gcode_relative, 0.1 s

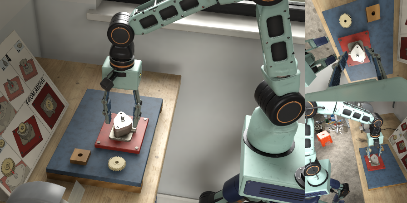R 454 83 1014, 1 0 -100, 100 4 1, 65. Camera 212 973 1776, 14 -78 -61, -98 -20 4

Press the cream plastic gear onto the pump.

G91 G1 X-2.8 Y21.5 Z-1.4 A-0.1 B0.1 C-0.3 S65.0
